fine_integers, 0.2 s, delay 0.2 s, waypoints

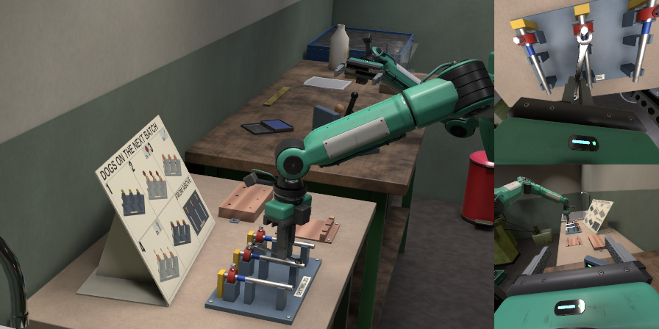R 591 -9 296, -19 98 -7, 98 19 7, 110. L 314 838 100, 0 0 -100, -5 -100 0, 10. Base. Camera -426 2154 812, 51 -79 -33, -83 -56 6
59143,-925,29599,-10744,-13983,-10926,11000,31437,83754,9960,-31381,807,-26,1009,0,0,0

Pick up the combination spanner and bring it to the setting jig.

59178,-952,29612,-10729,-13989,-10939,11000,31091,84549,11397,-31237,-2544,34,0,-21,10,1
